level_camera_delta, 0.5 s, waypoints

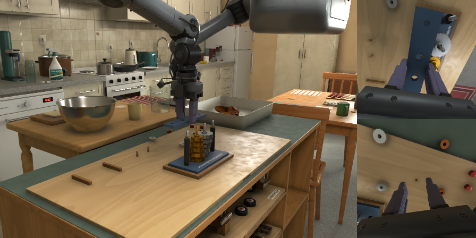R 13 323 1307, 1 100 0, 14 0 99, 40. L 29 261 1037, 0 100 0, 82 0 -57, 39. Base. Camera 425, 0 25 97, 100 -1 0

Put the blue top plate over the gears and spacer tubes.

R464528570501541501500 L520493509500500500488 B500500500
